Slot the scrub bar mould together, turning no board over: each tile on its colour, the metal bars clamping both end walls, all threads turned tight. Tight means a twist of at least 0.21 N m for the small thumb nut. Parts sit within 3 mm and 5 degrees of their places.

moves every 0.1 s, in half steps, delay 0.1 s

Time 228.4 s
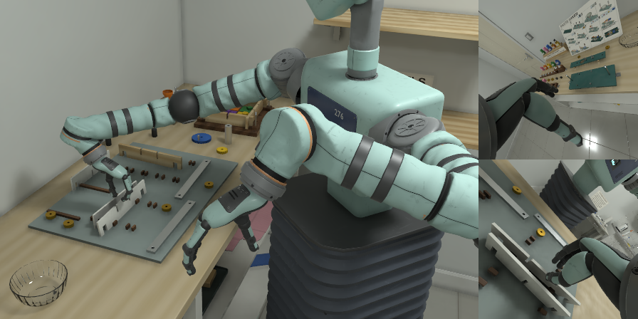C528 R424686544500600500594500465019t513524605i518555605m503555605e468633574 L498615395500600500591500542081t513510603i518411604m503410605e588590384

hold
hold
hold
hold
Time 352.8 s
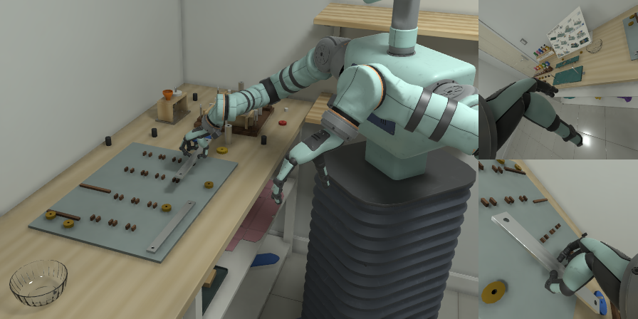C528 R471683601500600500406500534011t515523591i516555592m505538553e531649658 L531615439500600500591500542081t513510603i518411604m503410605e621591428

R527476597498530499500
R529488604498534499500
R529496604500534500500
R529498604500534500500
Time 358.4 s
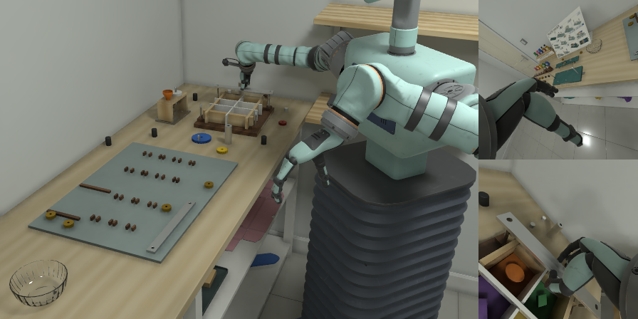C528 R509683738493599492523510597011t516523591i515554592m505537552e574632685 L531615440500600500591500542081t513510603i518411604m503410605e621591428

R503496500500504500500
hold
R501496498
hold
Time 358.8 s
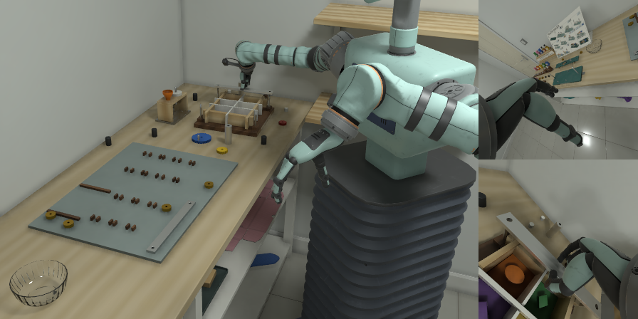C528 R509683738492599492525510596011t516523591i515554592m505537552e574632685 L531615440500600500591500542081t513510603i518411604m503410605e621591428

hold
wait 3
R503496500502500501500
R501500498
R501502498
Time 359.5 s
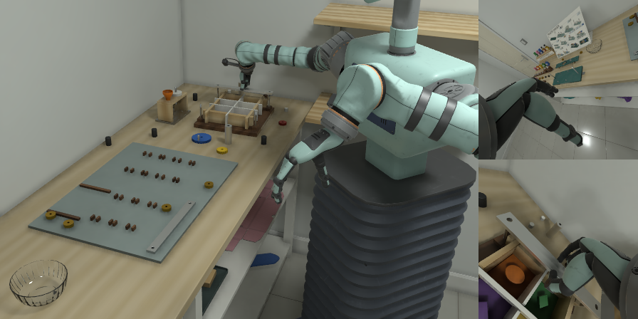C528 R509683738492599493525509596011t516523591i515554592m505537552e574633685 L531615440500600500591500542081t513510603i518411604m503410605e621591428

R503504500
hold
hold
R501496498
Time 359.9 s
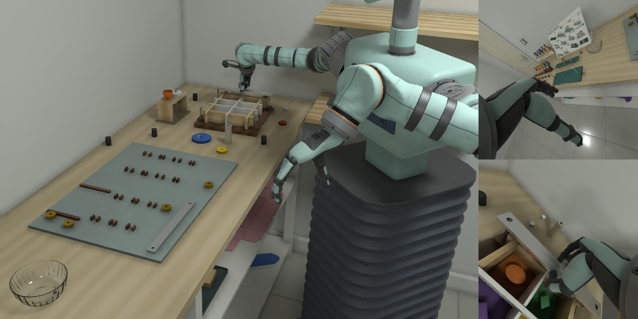C528 R509685738492599493525509596011t516523591i515554592m505537552e574633684 L531615440500600500591500542081t513510603i518411604m503410605e621591428

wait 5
R503496500t498508496
R503500500
R501504498
R501506498
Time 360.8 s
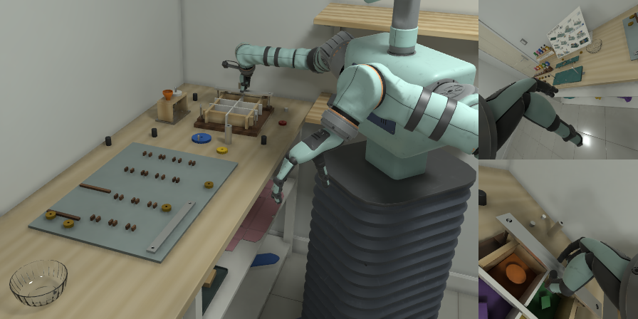C528 R509685738492599493525509596011t515523591i515554592m505537552e574633684 L531615440500600500591500542081t513510603i518411604m503410605e621591428

R503504500
R503504500
R503502500
R503500500
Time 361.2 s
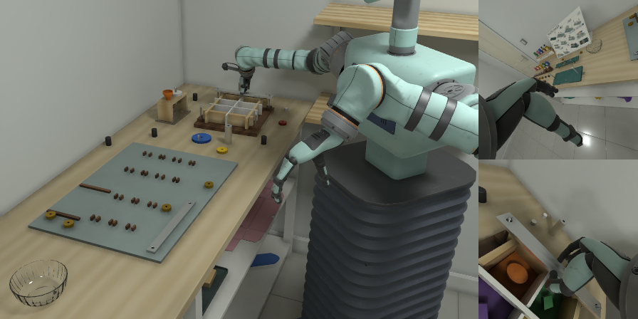C528 R509688738492599493525509596011t515523591i515554592m505537552e573635684 L531615440500600500591500542081t513510603i518411604m503410605e621591428

R501500498
R501500498
R503498500500500500500
hold
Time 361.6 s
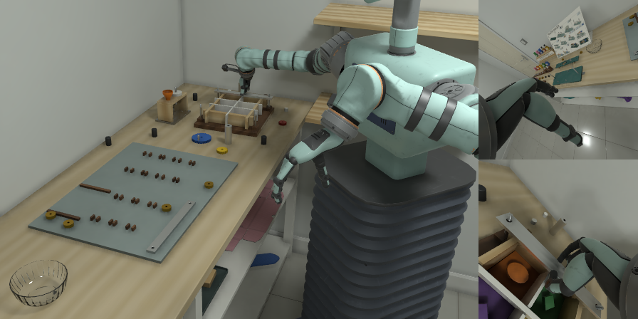C528 R509688738492599493525509596011t515523591i515554592m505537552e573635684 L531615440500600500591500542081t513510603i518411604m503410605e621591428

R501496498
hold
hold
R503498500
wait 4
Rt500504498i501495498
Rt500501500i500499500
Rt500499500i500501500
Rt500498500i500502500
Rt500497500i500503500
Rt499496501
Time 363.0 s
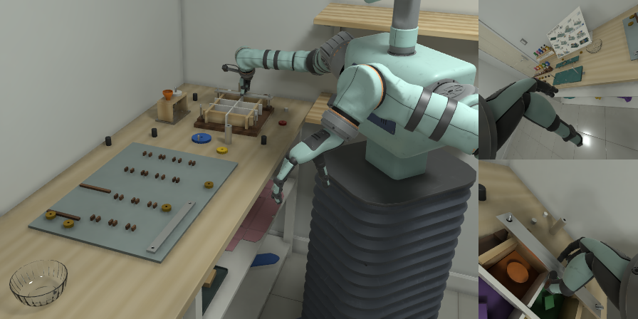C528 R509689738492599493525509596014t515521591i515557592m505537552e573635684 L531615440500600500591500542081t513510603i518411604m503410605e621591428

Rt499494500i499506500m500499504
Rt499497500m500500505
R501496498m500500505
Rm500500505
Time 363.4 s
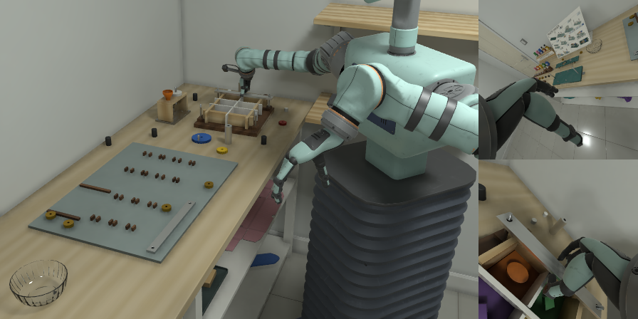C528 R509689738492599493525509596021t514516591i514562592m505537557e573635684 L531615440500600500591500542081t513510603i518411604m503410605e621591428

Rm500500505
hold
hold
R503494500t500500499m500500501
Ri500500499
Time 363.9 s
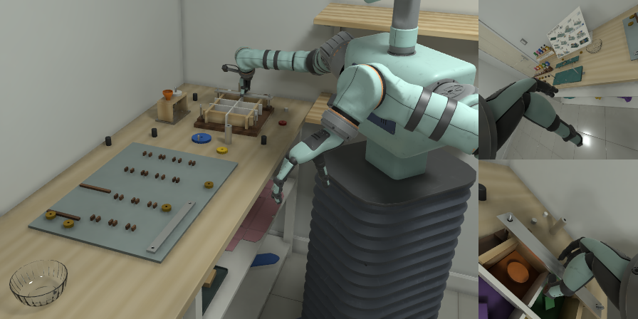C528 R509689738492599493525509596021t514516591i514562592m505537562e573635684 L531615440500600500591500542081t513510603i518411604m503410605e621591428

R500494500
hold
hold
hold
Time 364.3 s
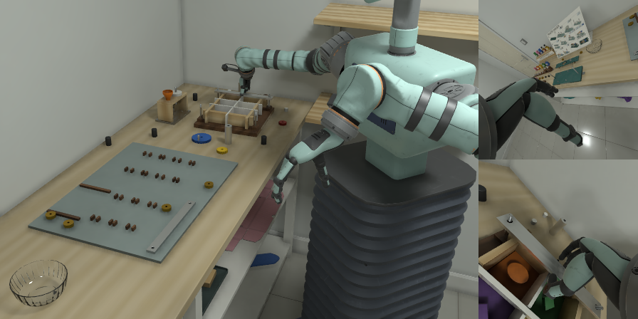C528 R509688738492599493525509596020t514517590i514562591m505537562e573635684 L531615440500600500591500542081t513510603i518411604m503410605e621591428

R503486500
R503476500
R504466498
R504458498
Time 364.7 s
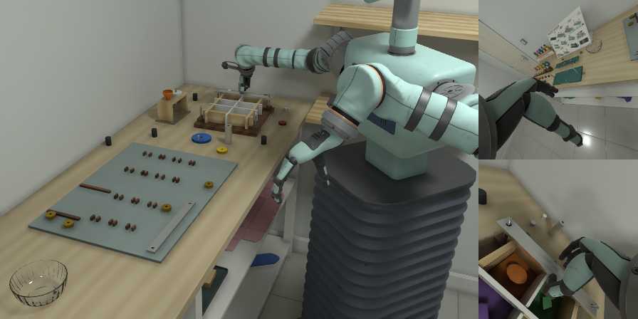C528 R509684738492599493525509596020t514517590i514562591m505537562e574633684 L531615440500600500591500542081t513510603i518411604m503410605e621591428

R501462498
R503470500
R503482500
hold
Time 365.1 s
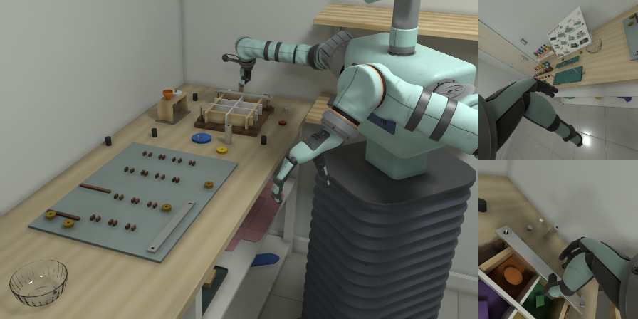C528 R509678738492599493525509596020t514517590i514562591m505537562e574631685 L531615440500600500591500542081t513510603i518411604m503410605e621591428

R500496500
hold
B500501500
B504507500
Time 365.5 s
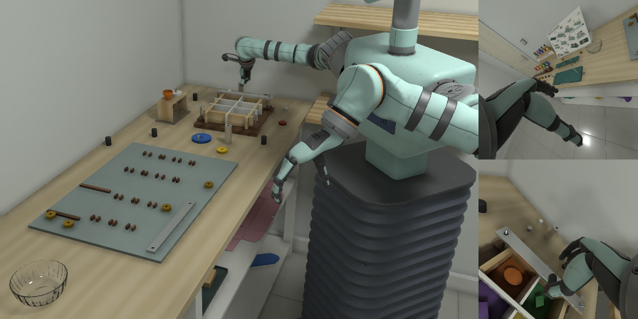C528 R509678738492599493525509596020t514517590i514562591m505537562e574631685 L531615440500600500591500542081t513510603i518411604m503410605e621591428

B510518500
B516530500
B521540500
B525548499
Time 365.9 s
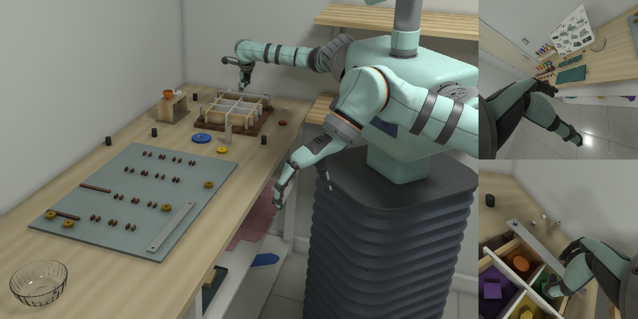C528 R508679725492599492525510596020t514517590i514562591m505537562e574631672 L530614427500600500591500542081t513510603i518411604m503410605e621591415

B527552499
B527551500
B524547500
B521540500
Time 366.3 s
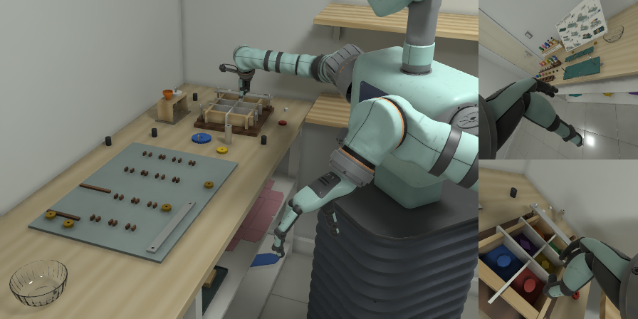C528 R507677698492599493525509596020t514517590i514562591m505537562e572631646 L528615399500600501591500542081t513510603i518411604m503410605e619591389

B516530500
B509518500
B503507500
hold
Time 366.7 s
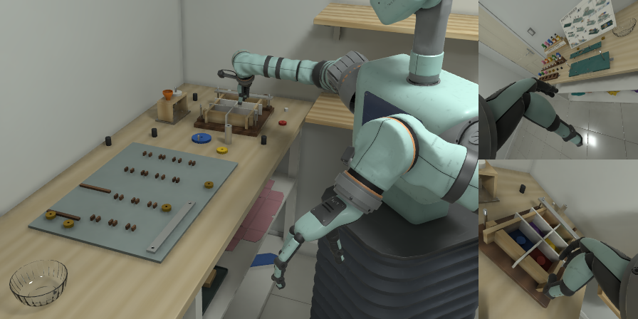C528 R507677688492599493525509596020t514517590i514562591m505537562e572631637 L528615389500600501591500542081t513510603i518411604m503410605e618591380

hold
hold
hold
hold
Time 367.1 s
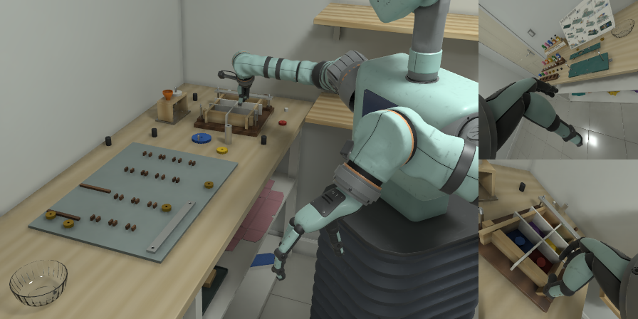C528 R507679690492599492525509596020t514517590i514562591m505537562e572631637 L528614392500600500591500542081t513510603i518411604m503410605e618591379

hold
hold
hold
hold
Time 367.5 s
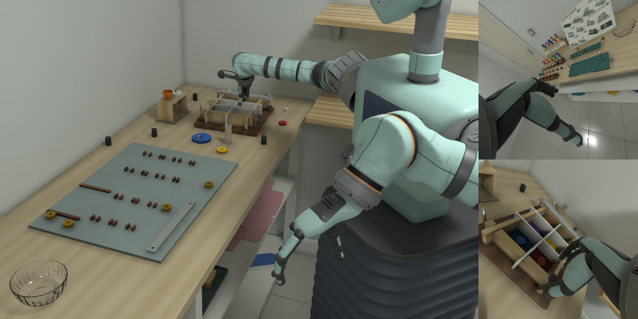C528 R507678689492599493525509596020t514517590i514562591m505537562e572631636 L528615391500600500591500542081t513510603i518411604m503410605e618591379

R501486493500498500500t499498500i499501500
R497476482500496500500
R488478457502490501500
R483486432503482500500
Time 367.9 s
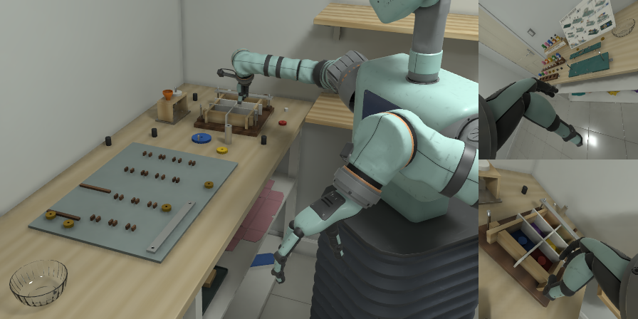C528 R505675685492599493521509597022t513515590i514563591m505537562e574630637 L528615391500600500591500542081t513510603i518411604m503410605e618591379

R477492414501476498500
R474496405500474500500
R473498400500474500500
R473498400500474500500
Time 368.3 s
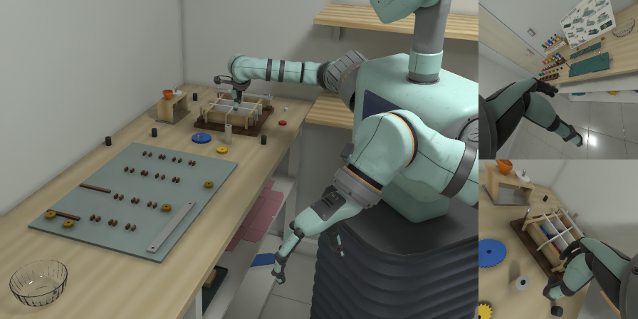C528 R499675664494600494503507600023t513515590i514563591m505537562e576631636 L528615391500600500591500542081t513510603i518411604m503410605e618591379

R473496400500472500500
R471496399500472500500
R471498399500474500500
R472498398500474500500
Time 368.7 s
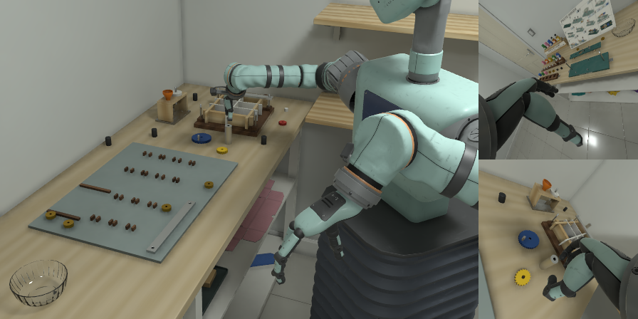C528 R493675642495600494482505598023t513515590i514563591m505537562e573632636 L528615391500600500591500542081t513510603i518411604m503410605e618591379

R473496400501472498500
R473496400501472498500
R471496399500472500500
R471496399500472500500
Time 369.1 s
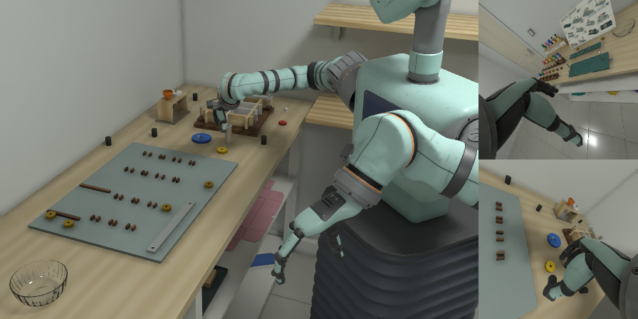C528 R486675621497600495462503593023t513515590i514563591m505537562e563631636 L528615391500600500591500542081t513510603i518411604m503410605e618591379

R471496399500472500500
R473496400500474500500
R473498400500474500500e434510477
R473498400500472500500e433518469
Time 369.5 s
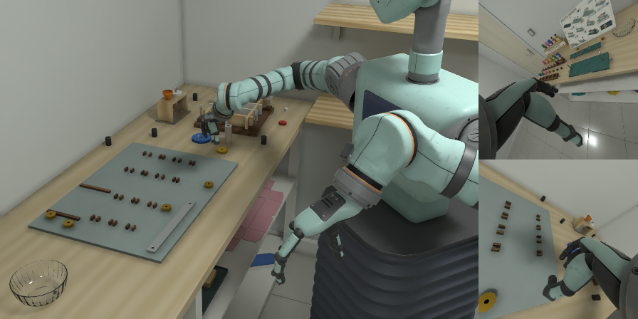C528 R480675598498600496445502583023t513515590i514563591m505537562e549631632 L528615391500600500591500542081t513510603i518411604m503410605e618591379

R473496400500472500500e433524461
R471494399500472500500
R471496399500472500500
R473498400500474500500
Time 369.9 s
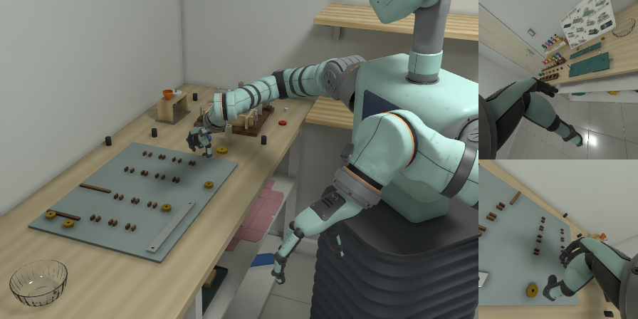C528 R473675577499600498428501570023t513515590i514563591m505537562e534636622 L528615391500600500591500542081t513510603i518411604m503410605e618591379

R472498398500474500500
R472496398500472500500
R473496400500472500500
R473498400500472500500
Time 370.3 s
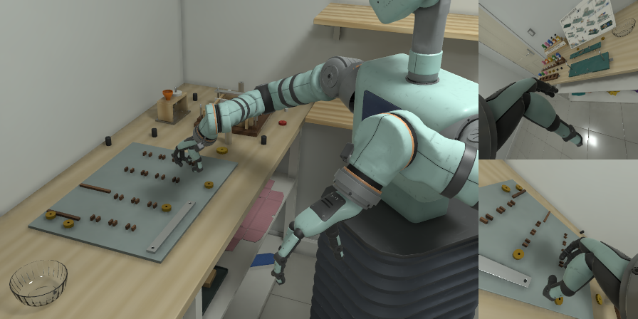C528 R468675557500600499417501556023t513515590i514563591m505537562e524641612 L528615391500600500591500542081t513510603i518411604m503410605e618591379

R473508400500472500500
R475522407502474501500
R480544427502480501500
R486562450500486500500
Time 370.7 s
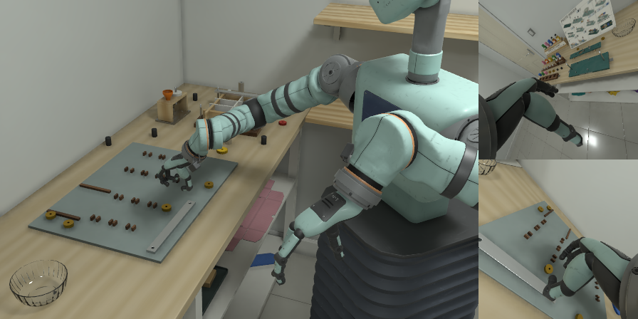C528 R461681535500600501407500538023t513515590i514563591m505537562e515648593 L528615390500600500591500542081t513510603i518411604m503410605e618591379

R495560475499492502500
R501544493
R502522501
R502506501
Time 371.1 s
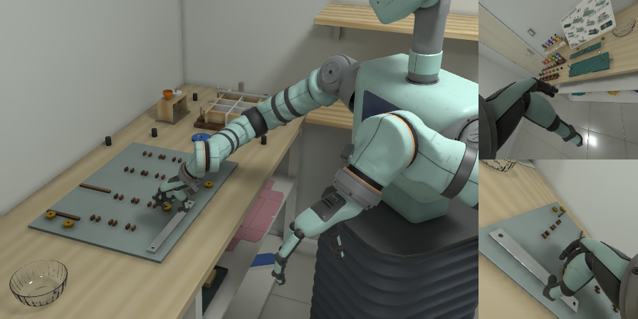C528 R460690532500600501406500535023t513515590i514563591m505537562e516651591 L528615391500600500591500542081t513510603i518411604m503410605e619591379

hold
hold
hold
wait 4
R502498504
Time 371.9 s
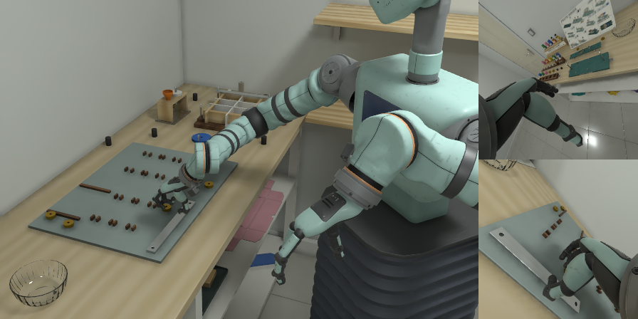C528 R460691532500600500406500535023t513515590i514563591m505537562e516651591 L528615391500600500591500542081t513510603i518411604m503410605e619591379

hold
hold
hold
R502510501
